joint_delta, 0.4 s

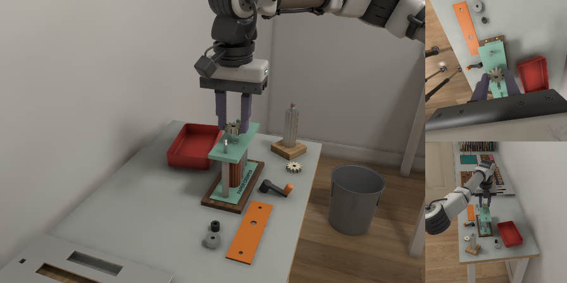R joints 27 109 -85 92 -71 94 -33, 729 194 149, 0 0 -100, 99 17 0, 33. Torso joints 533. Base. Camera 449 726 451, 46 -74 -49, -86 -51 -2

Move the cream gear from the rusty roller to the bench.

R569515540589527504530468 B500500500
